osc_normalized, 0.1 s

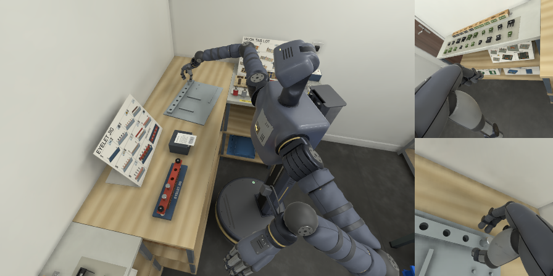R 370 -760 118, 0 1 -100, 73 -69 -1, 36, tips 15 21 125, 23 72 126, 6 72 125, -10 40 66, -22 39 60. L 327 442 316, 0 0 -100, -97 -26 0, 96, tips 15 12 123, 21 -106 124, 4 -106 125, -13 -107 122, -28 -104 102. Base. Camera 475 560 990, -13 -64 -76, -98 17 2

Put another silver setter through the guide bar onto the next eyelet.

[-0.018, -0.085, -0.007, -0.001, -0.002, -0.008, 0.25, 0.000, 0.000, 0.000, 0.000, 0.000, 0.000, 0.000, 0.000, 0.000, 0.000, 0.000, 0.000, 0.000, 0.000, 0.000, 0.000, 0.000, 0.000, 0.000, 0.000, 0.000, -1.00, 0.000, 0.000, 0.000, 0.000, 0.000, 0.000, 0.000, 0.000, 0.000, 0.000, 0.000, 0.000, 0.000, 0.000, 0.000, 0.000, 0.000, 0.000]
